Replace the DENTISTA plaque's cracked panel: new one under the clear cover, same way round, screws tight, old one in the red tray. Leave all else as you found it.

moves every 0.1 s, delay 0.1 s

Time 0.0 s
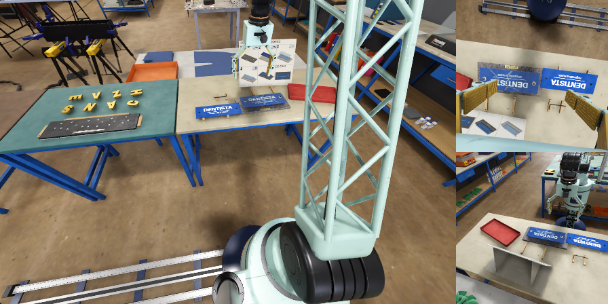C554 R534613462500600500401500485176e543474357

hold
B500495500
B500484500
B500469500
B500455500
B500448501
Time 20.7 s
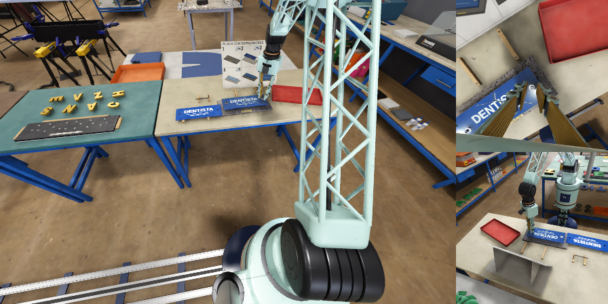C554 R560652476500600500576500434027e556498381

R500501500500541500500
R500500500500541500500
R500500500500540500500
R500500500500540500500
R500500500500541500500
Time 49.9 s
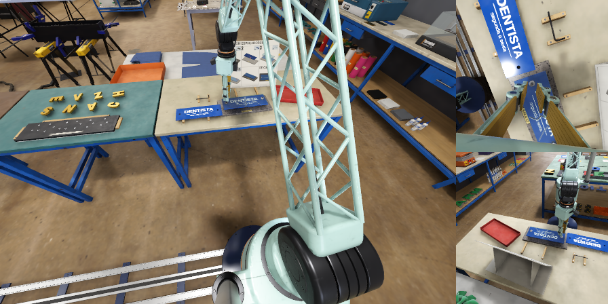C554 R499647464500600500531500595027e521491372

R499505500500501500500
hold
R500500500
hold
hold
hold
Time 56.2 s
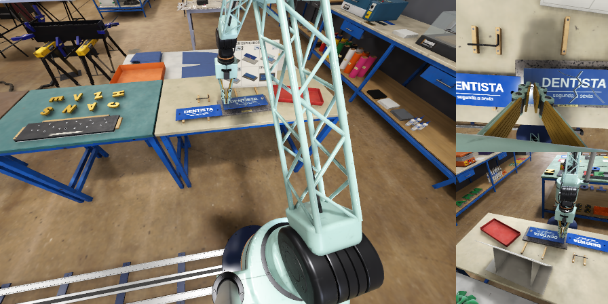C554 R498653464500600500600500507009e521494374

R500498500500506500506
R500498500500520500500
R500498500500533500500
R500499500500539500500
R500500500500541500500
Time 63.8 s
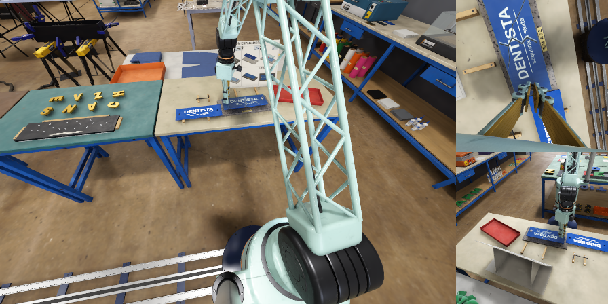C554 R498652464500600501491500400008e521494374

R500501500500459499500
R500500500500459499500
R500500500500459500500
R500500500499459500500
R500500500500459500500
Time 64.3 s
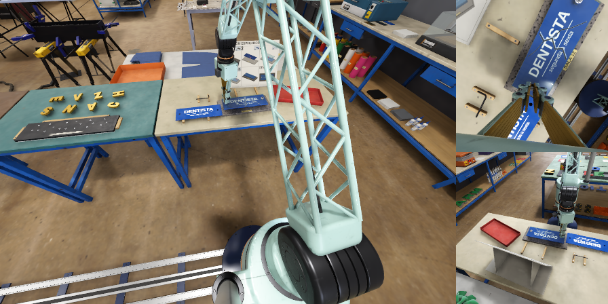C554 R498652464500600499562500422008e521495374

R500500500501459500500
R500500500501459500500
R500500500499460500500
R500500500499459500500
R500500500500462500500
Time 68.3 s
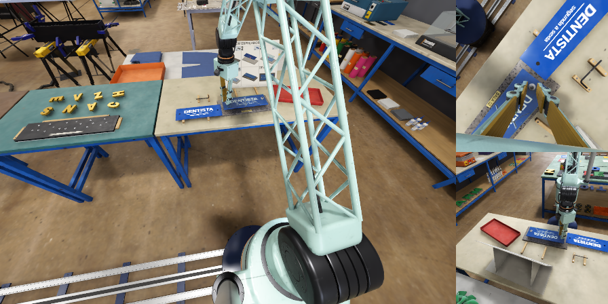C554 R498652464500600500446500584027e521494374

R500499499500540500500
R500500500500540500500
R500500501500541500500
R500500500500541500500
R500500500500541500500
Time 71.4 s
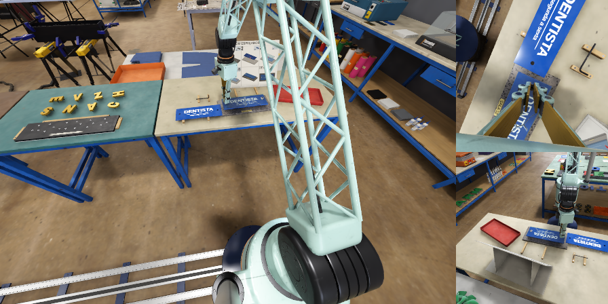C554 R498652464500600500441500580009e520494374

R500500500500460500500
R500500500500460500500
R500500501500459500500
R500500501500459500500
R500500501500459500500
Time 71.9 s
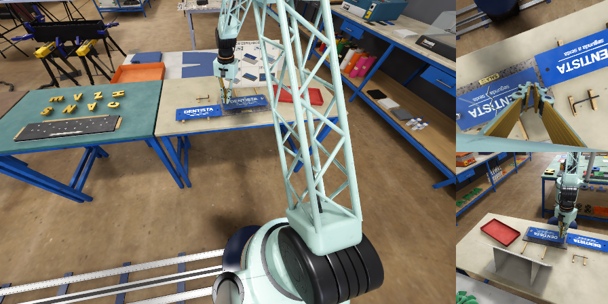C554 R498652464500600499402500518009e520494374

R500500500501459500500
R500500500501460500500
R500500501500460500500
R500500501499459500500
R500500501500459500500
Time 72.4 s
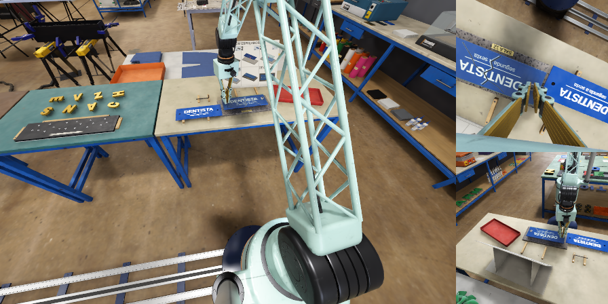C554 R498652464500600499416499445009e521495374

R500500500501459500500
R499500500501459500500
R499500501500459500500
R499500500500459500500
R500500500500460500500
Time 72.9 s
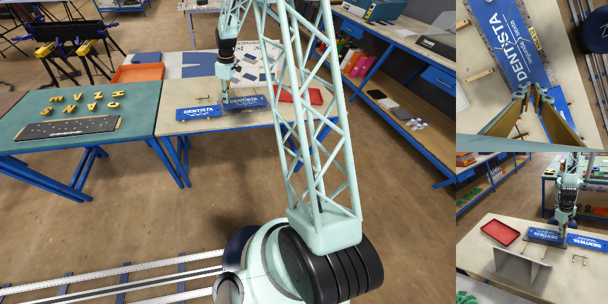C554 R498652464500600500477500403009e520494374

R500500500500460500500
R500500500500459500500
R499500500500459500500
R499500500500460500500
R499500500500460500500
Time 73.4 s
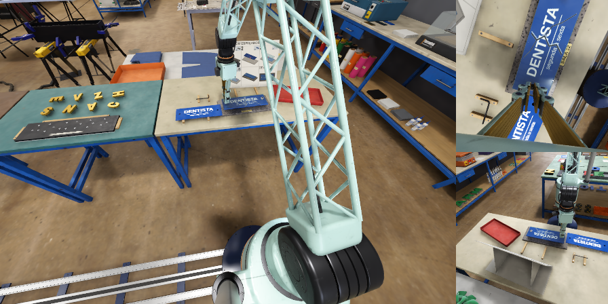C554 R498652464500600500550500413009e520494374

R500500500500459500500
R500500500500459500500
R500500500500459501500
R500500500500459501500
R500500500500459500500
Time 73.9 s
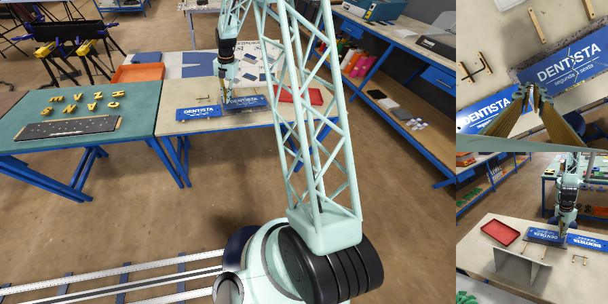C554 R498652464499600500596501472009e521494374

R499500500500462499500
R499500500500476499500
hold
R500500500500499501500
hold
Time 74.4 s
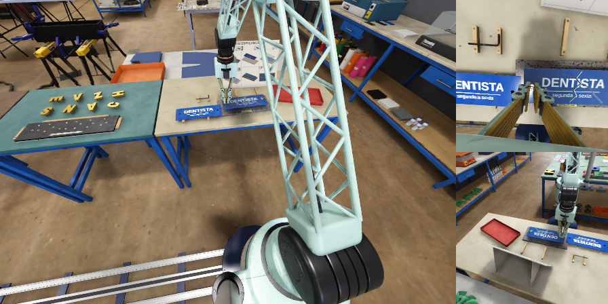C554 R498652464500600500600500508009e520494374

hold
hold
hold
R500500500500502500518
R500500500500507500500
R500500500500520500500
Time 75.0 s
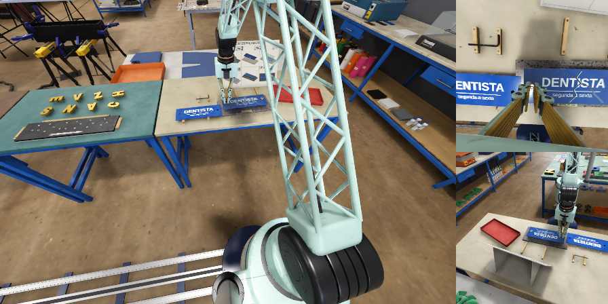C554 R498652464500600500600500504013e521494374

R500501500500533500500
R500501500500540500500
R500500500500541500500
R500500500500541500500
R500500500500541500500
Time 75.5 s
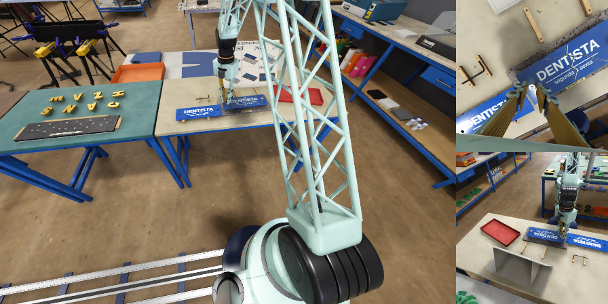C554 R498652464500600500579500439027e521494374

R500500500500541500500
R500500500500541500500
R500500500500541500500
R500501500500540500500
R500500500500540500500
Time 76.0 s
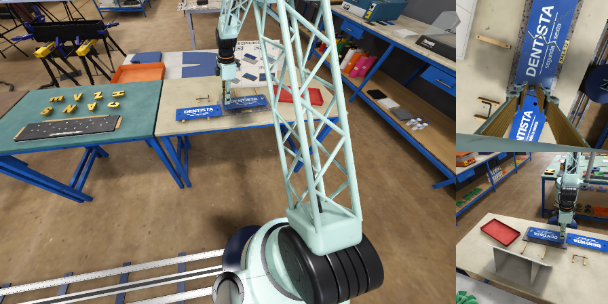C554 R498652464500600500516500401027e521494374

R500500500500541500500
R500500500500541500500
R500500500500540500500
R499500500500540500500
R499500500500541500500
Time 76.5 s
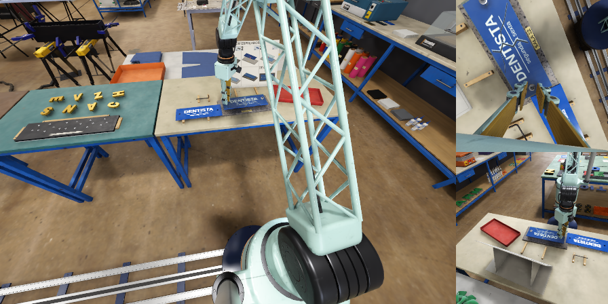C554 R498652464500600500444500417027e521494374

R500501500500540500500
R501501500500540500500
R500500500500541500500
R500500500500541500500
R500500500500540500500
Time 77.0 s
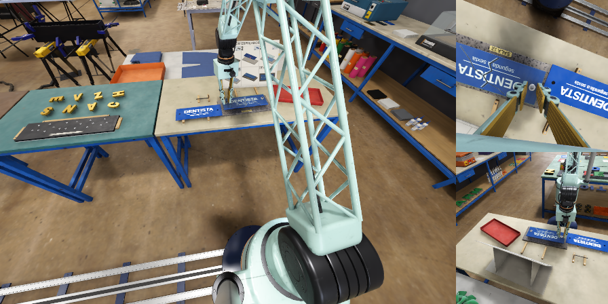C554 R498652464500600500402500479027e520494374

R500501500500540500500
R500500500500541500500
R500500500500541500500
R500500500500540500500
R500500500500540500500
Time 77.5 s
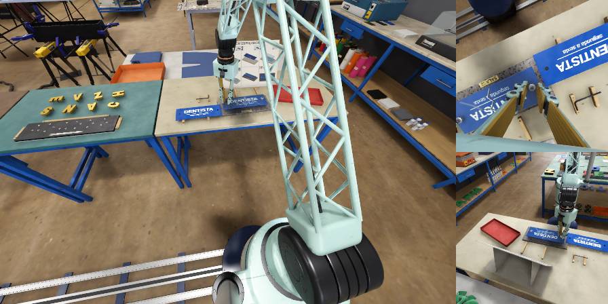C554 R498653464500600500414500551027e520494374

R500501500500541500500
R500500500500541500500
R500500500500540500500
R500500500500540500500
R500501500500541500500
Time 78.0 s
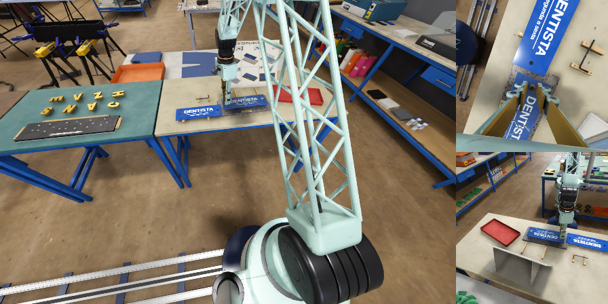C554 R498653464500600500473500596027e520495374

R500501500500541500500
R500500500500541500500
R500500500501540500500
R500500500501540500500
R500500500500541500500
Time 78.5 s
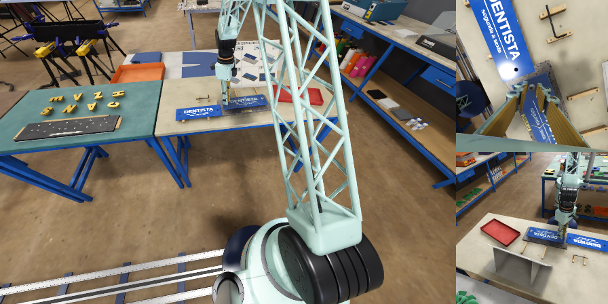C554 R498653464500600500546500589027e520494374

R500500500500541500500
R500501500500541500500
R500500500500537500500
R500500501500523500500
R500500500500508500500
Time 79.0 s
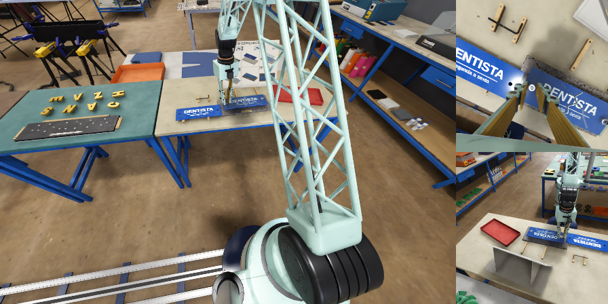C554 R498653464500600500591500542027e520495375

hold
hold
R500500500500483500473
R500500500500466500500
R500500500500459500500
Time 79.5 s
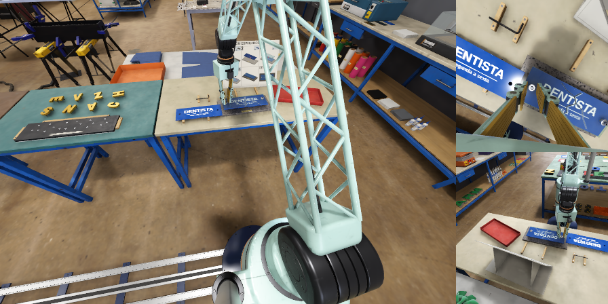C554 R498653464500600500579500562025e520495374

R500500500500459500500
R500500500500459500500
R500500500500459500500
R500500500500459500500
R500500500500459500500
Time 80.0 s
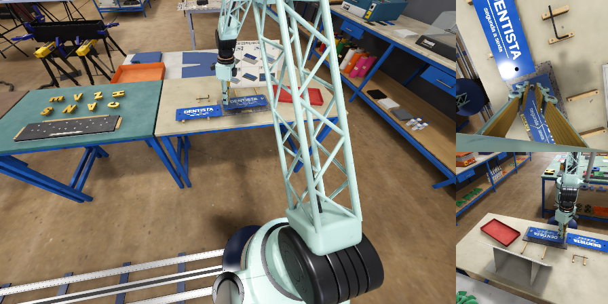C554 R498653464500600500514500599019e520495374

R500500500500459500500
R500500500500459500500
R500500500500459500500
R500500500500459500500
R500500500500460500500
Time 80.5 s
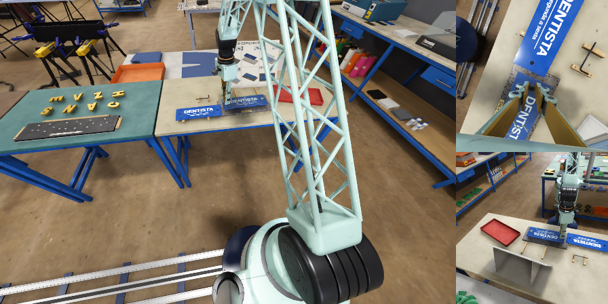C554 R498653464500600500442500581019e520494374

R500500500500459500500
R500500500500459500500
R500500500500459500500
R500500500500459500500
R500500500500459500500
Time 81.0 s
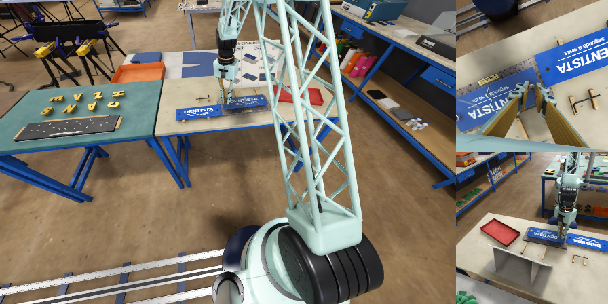C554 R498653464500600500402500519019e521494374

R500500500500459500500
R500500500500459500500
R500500500500459500500
R500500500500460500500
R500500500500459500500
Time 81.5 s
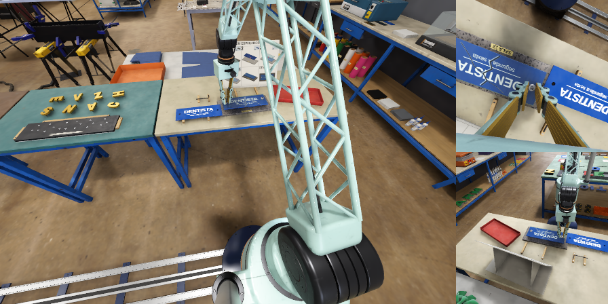C554 R498653464500600500416500446019e521495375

R500500500501459500500
R500500500501459500500
R500500500500460500500
R500500500500459499500
R500500500500459499500
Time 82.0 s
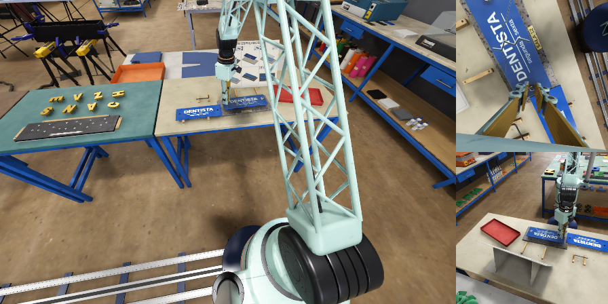C554 R498653464500600500476500403019e521495374

R500500500501459500500
R500501500500459500500
R500501500500459500500
R500501500500459500500
R500501500500459500500
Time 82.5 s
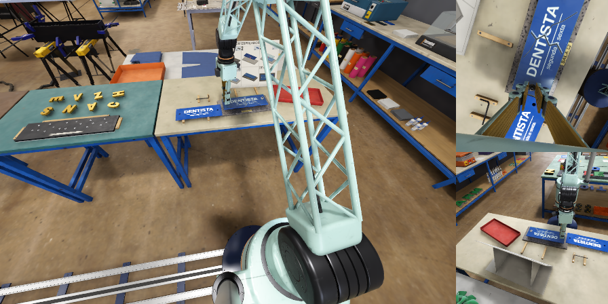C554 R498653464500600500550500413019e521495374

R500501500500459500500
R500501500500459500500
R500501500501459500500
R500501500501459500500
R500501500500459500500
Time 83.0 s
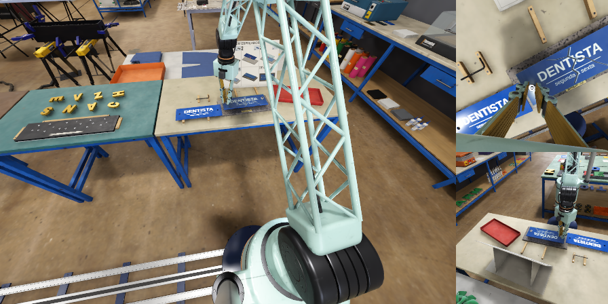C554 R498653464500600501596501472019e521494374

R500501500499462500500
R500501500500476500500
hold
hold
hold
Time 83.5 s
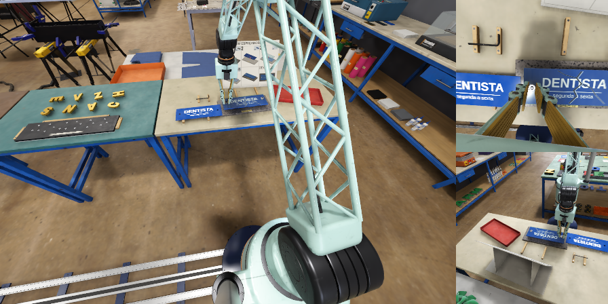C554 R498653464500600501600500508019e521494374

R500501500499502500510
R500501500500506500507
R500501500500520500500
R500500500500534500500
R500500501500541500500
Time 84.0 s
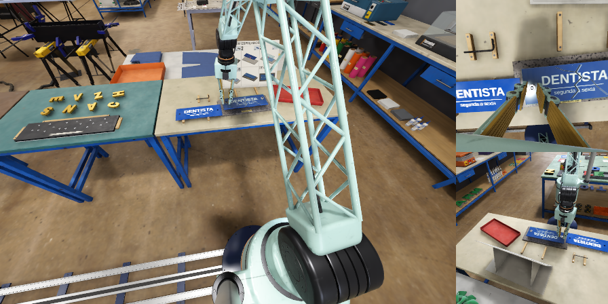C554 R498653464500600500598500480027e521494374

R499500500500542500500
R499500500500542500500
R500500500500542500500
R500500500500542500500
R500500500500542500500
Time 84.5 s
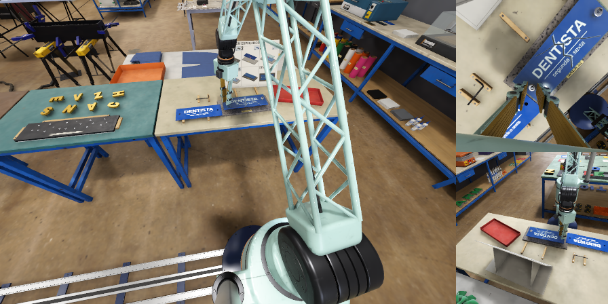C554 R498653464500600500556500417027e520494374

R500500500500541500500
R500500500500541500500
R500500500500541500500
R500500500500542500500
R500500500500542500500
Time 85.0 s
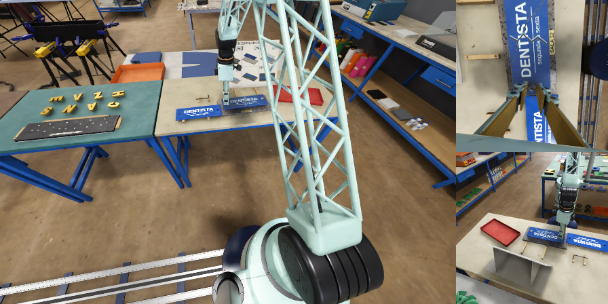C554 R498653464500600500482500402027e520494374

R500500500500542500500
R500500500500541500500
R500500500500541500500
R500500500500542501500
R500500500500542501500
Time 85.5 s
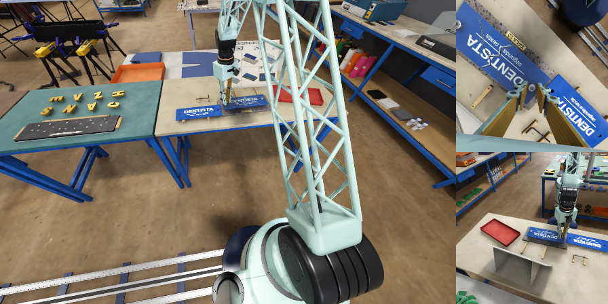C554 R498653464500600500418500443027e520494374

R500500500500541500500
R500500500500541500500
R500500500500541500500
R500500501500542500500
R500500500500542500500
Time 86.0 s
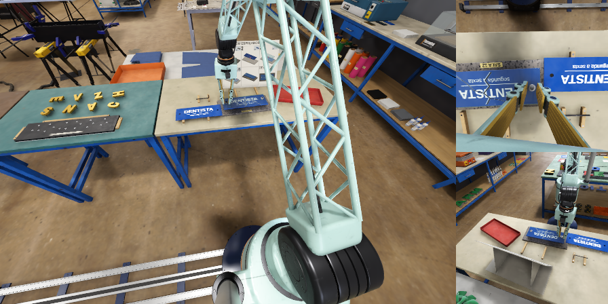C554 R498653464500600500401500515027e520494374

R500500500500542500500
R500500500500541501500
R500500500500541501500
R500500500500542500500
R500500500500542500500
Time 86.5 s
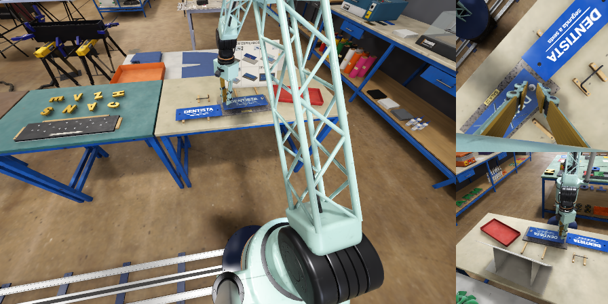C554 R498653464500600500440500580027e520494374

R500500500500542500500
R500499500500541500500
R499500500500541500500
R500501500500541500500
R500500500500542500500
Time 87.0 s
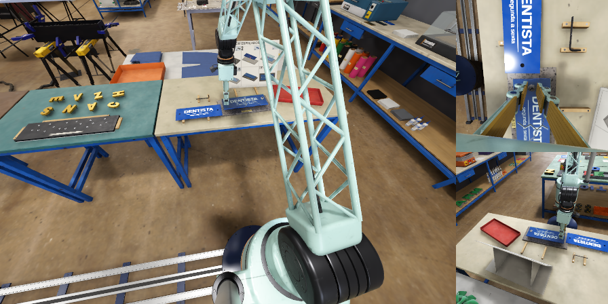C554 R498653464500600500513500599027e520495374

R500500500500542500500
R500500500500542500500
R500500500500541500500
R500500500500530500500
R500500500500514500500
